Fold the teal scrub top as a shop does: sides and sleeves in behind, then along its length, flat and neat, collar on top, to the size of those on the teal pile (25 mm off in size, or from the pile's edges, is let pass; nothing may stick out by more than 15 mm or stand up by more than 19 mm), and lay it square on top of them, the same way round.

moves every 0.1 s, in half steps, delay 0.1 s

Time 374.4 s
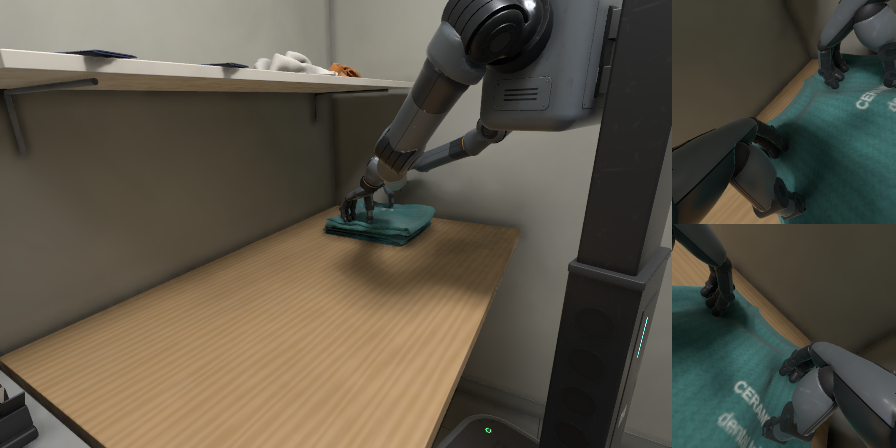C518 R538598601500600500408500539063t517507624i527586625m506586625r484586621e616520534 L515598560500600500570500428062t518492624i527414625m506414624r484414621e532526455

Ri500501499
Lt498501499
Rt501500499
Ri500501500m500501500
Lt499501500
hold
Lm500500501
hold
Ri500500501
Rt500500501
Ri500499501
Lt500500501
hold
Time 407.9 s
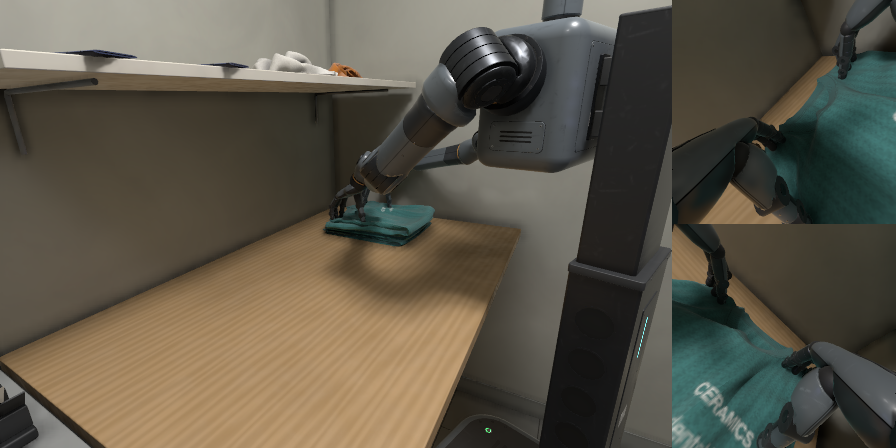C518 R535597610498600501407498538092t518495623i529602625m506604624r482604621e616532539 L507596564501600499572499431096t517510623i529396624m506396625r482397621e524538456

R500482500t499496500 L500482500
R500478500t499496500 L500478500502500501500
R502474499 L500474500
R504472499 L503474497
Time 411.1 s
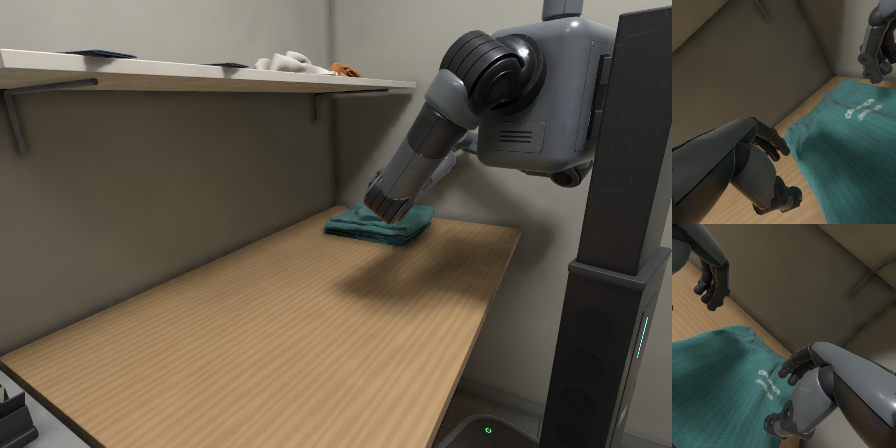C518 R568573579481598508410479537052t517512624i527581625m506580625r484580621e667552515 L538573537486599510581517443049t517485624i526421625m506419625r484420621e525550439

R536504457501494504500i500501500 L527502462501496502500
R535504460501494504500i500502500m500501500 L527502462
R533502460501494504500 L526504464501498502500
R532502463501494504500 L522504467501496502500
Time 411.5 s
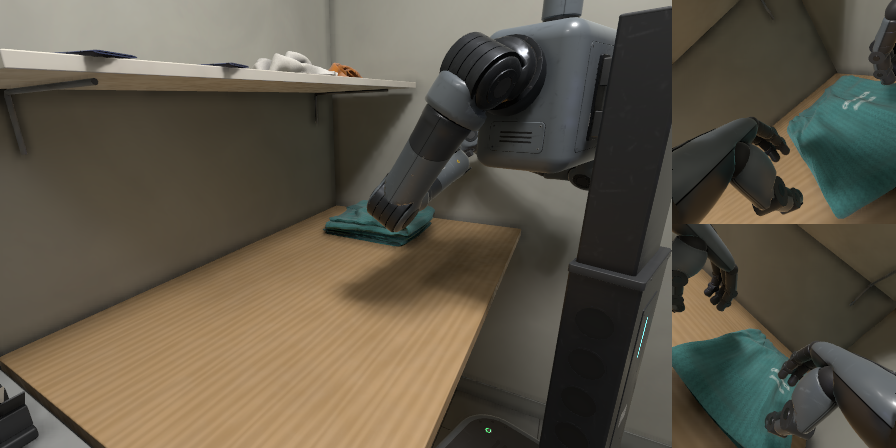C518 R576574570477597508409476533049t517514624i527580625m506580625r484580621e676552506 L544573528485598511582519446050t517486624i527420625m506420624r484420621e526553434

R529502468501494502500 L521502470501496502500
R526502473501494502500 L520502472e502504491
R523502476499496502500 L515502478
R517502479499496502500 L512502482501498502500
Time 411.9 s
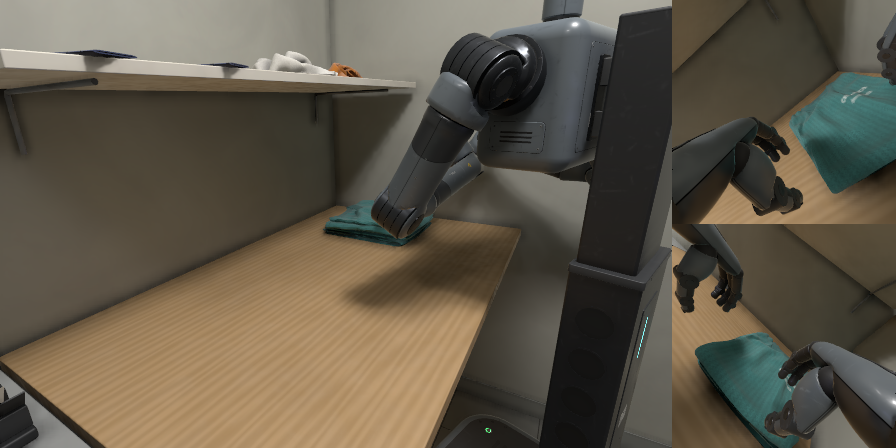C518 R582574562475596508408473528050t517514624i527580625m506580624r484580621e682551498 L549574522483598511583520448050t517486624i527420625m506420624r484420621e528555431

L508500490
R503500497
R500500500
hold
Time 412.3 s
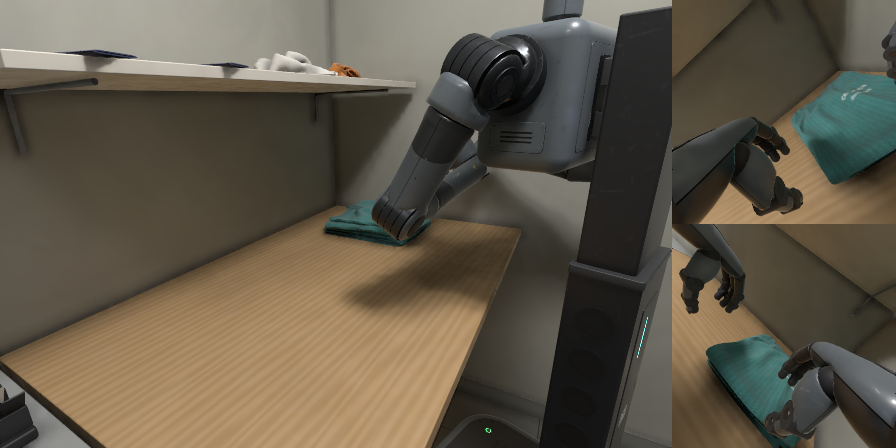C518 R585574559473596507408472527050t517514624i527580625m506580624r484580621e684550495 L550574519482598511583521449050t517486624i527420625m506420624r484420621e528556430

hold
hold
R500500500 L500502500
R500502500
Re496494493 Le499490496
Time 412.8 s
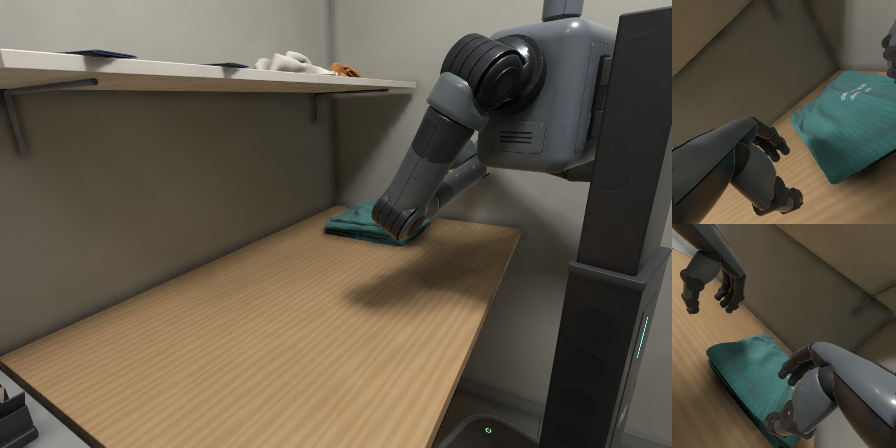C518 R585574559473596507408473527050t517514624i527580625m506580624r484580621e684550495 L550574519482598511583521448050t517486624i527420625m506420624r484420621e528556430

Re496486491 Le500482494
Re496480491 Le500478494
Re497480490 Le500478492
Re497476490 Le502474491
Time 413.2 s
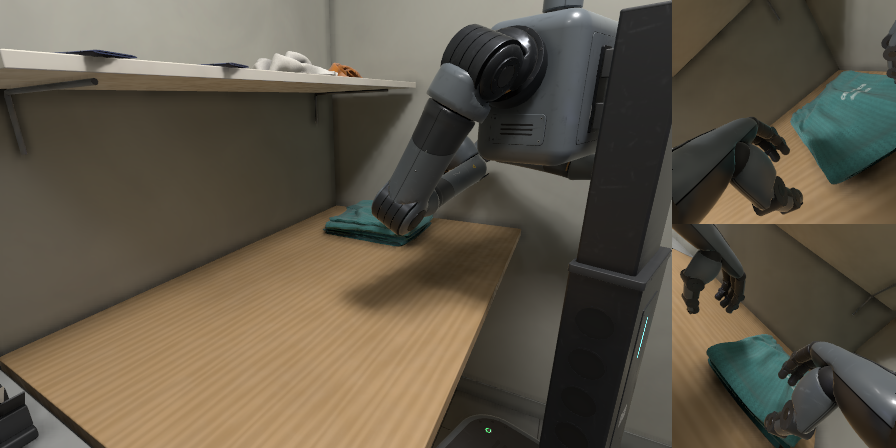C518 R585574559473596507408473527050t517514624i527580625m506580624r484580621e683548493 L550574519482598511583521448050t517486624i527420625m506420624r484420621e528553429

Re496472491 Le502470491
Re495470489 Le502466491
Re493468489 L499502498e502464491
Re493466489 Le502462491
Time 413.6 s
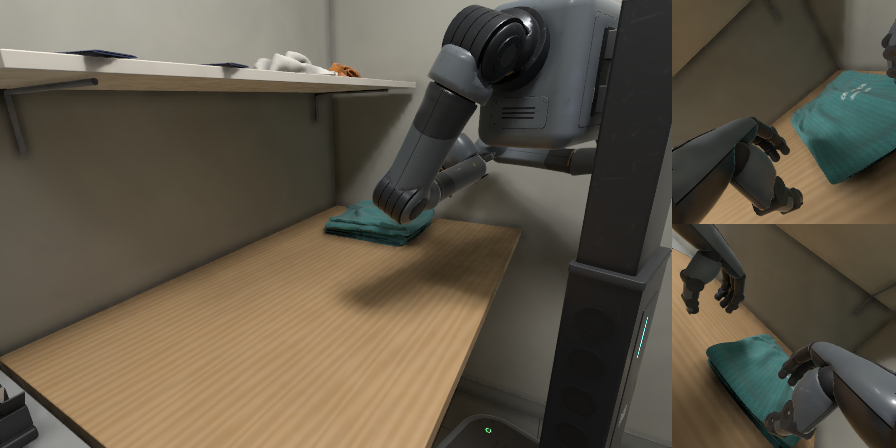C518 R585574560473596507408473527050t517514624i527580625m506580624r484580621e682542491 L550574519482598511583521448050t517486624i527420625m506420624r484420621e529546427

Re493464489 Le502462493
Re491466490 Le504462493
Re491466490 Le505462495
Re492466492 Le505462495
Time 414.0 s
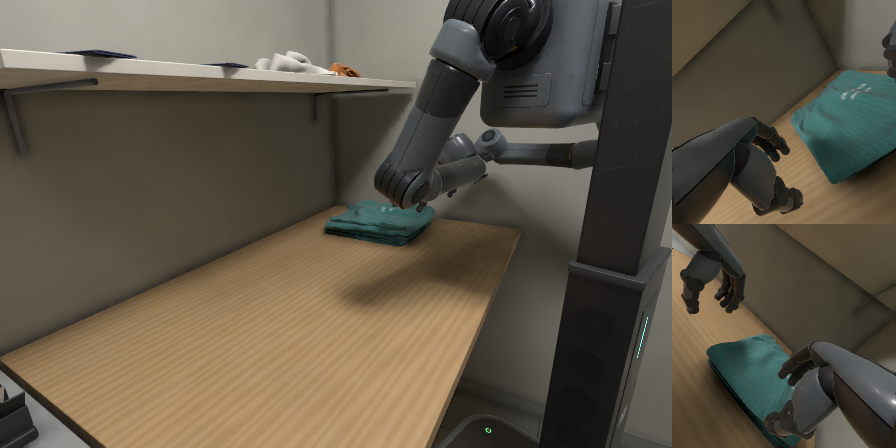C518 R585575559473596507408473527050t517514624i527580625m506580624r484580621e681535489 L550575519482598511583521448050t517486624i527420625m506420624r484420621e529538426

Re490466494 Le505462497
Re490466492 Le505462497
Re488466493 Le506460498
Re488464495 L501498498e506460498
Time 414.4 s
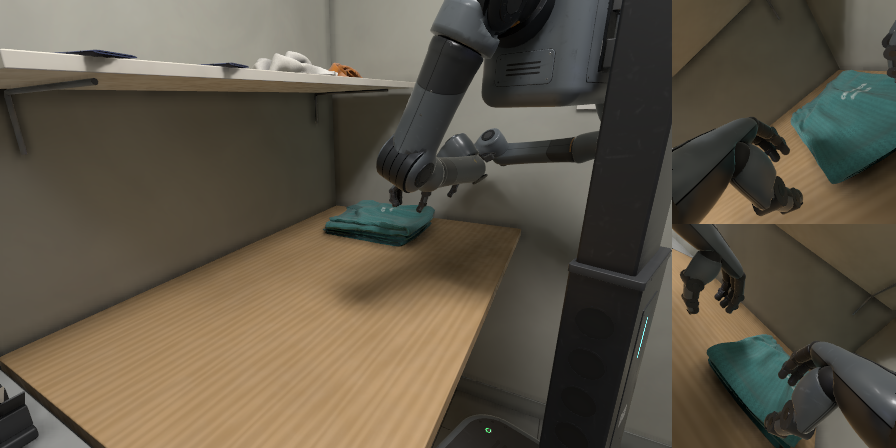C518 R585575559473596507408473527050t517514624i527580625m506580624r484580621e678527488 L550575519482598511583521448050t517486624i527420625m506420624r484420621e530530425

Re488468495 Le504464499
Re490474494 Le504470501
R500498500e493480496 Le504476501
Re493484498 Le504482501
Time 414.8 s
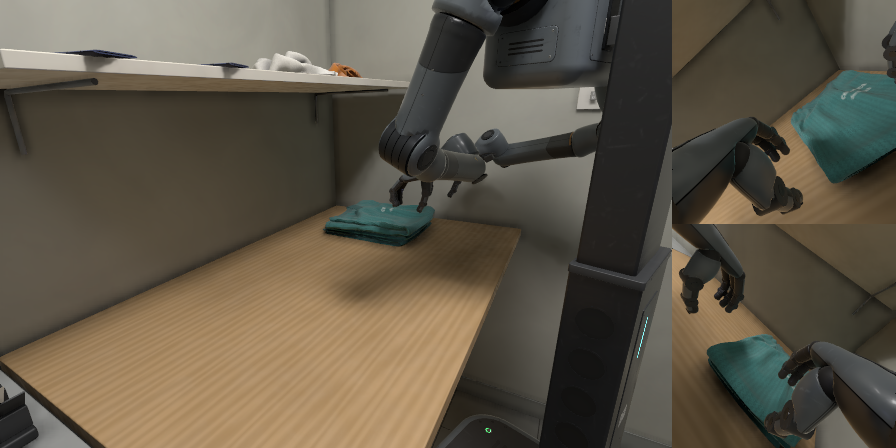C518 R585575559473596507408472527050t517514624i527580625m506580624r484580621e676520487 L550574519482598511583521448050t517486624i527420625m506420624r484420621e531522425

R500498500e496488499 Le502486499
Re498490499 L500498500
hold
hold
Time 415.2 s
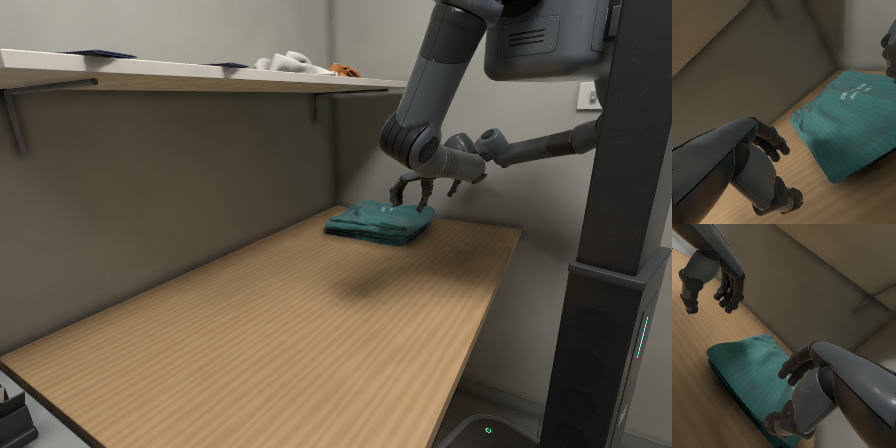C518 R585574560473596507408472527050t517514624i527580625m506580624r484580621e674518487 L550574519482598511583521448050t517486624i527420625m506420624r484420621e532519425

hold
R498498501502500501500
R492492500503500505500
R483484498507498511500e501500496
R473474501515498517500e502500493
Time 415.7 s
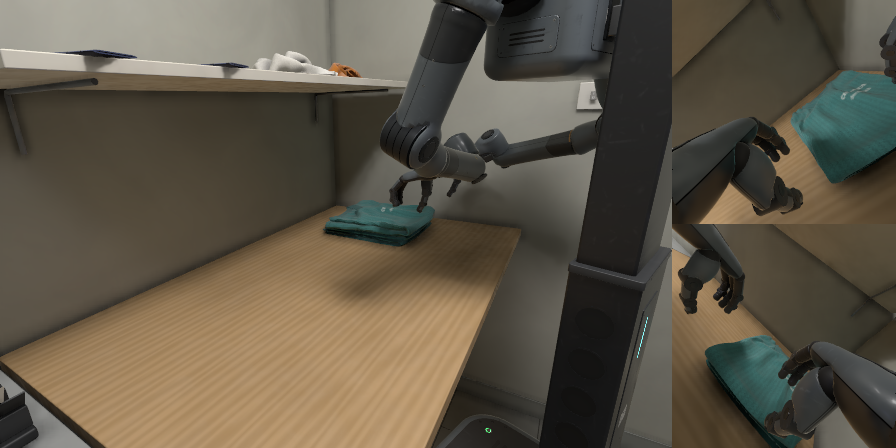C518 R584574560472596508408470526050t517514624i527580625m506580624r484580621e674518486 L550574519482598511583521448050t517486624i527420625m506420624r484420621e532519425

R468468504521502524500e499500488
R469466508523506525500e496502485
R474468513523510523500e495504481
R482476517522516519500e494504479
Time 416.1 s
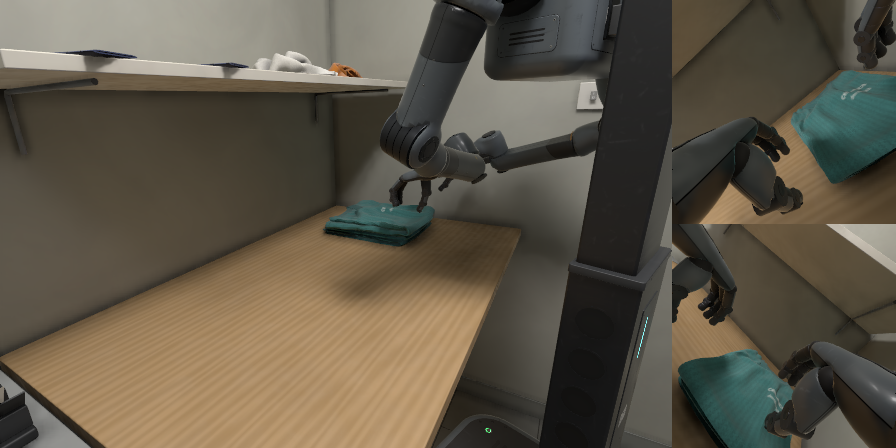C518 R577567561458588521414454522050t517514624i527580625m506580624r484580621e674518484 L550574519482598511583521448050t517486624i527420625m506420624r484420621e532518425

R493490520520522513500e494502479
R505506517514524507500e494502477
R513522511508524500500e494502477
R515534502504522493500e494502479
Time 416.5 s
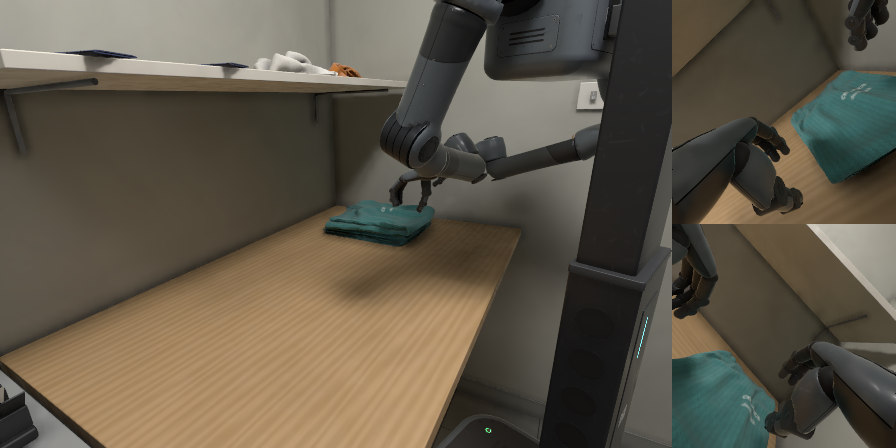C518 R575564566453579539423442527050t517514624i527580625m506580624r484580621e673518480 L550574519482598511583521448050t517486624i527420625m506420624r484420621e532518425

R515542494499518488500e495502481
R514540490496512486500e496502485
R512532489497508488500e497500490
R506522492
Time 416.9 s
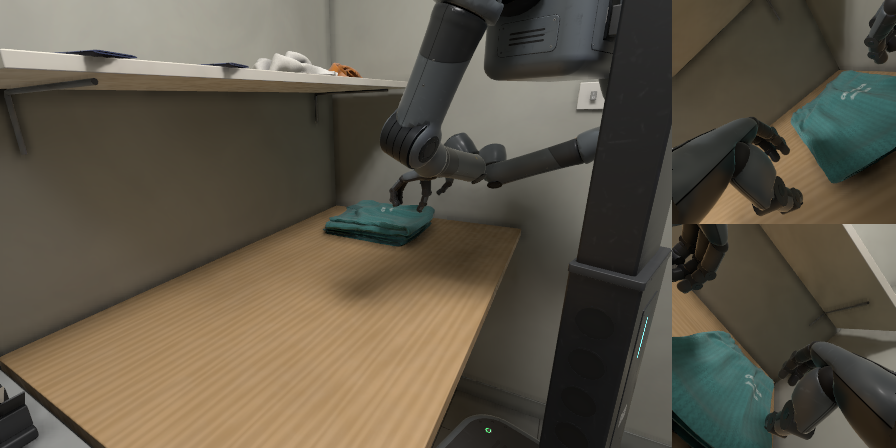C518 R579573565464582544423447536050t517514624i527580625m506580624r484580621e672519476 L550574519482598511583521448050t517486624i527420625m506420624r484420621e532519425

R503510495498502499500
hold
R500498500
hold
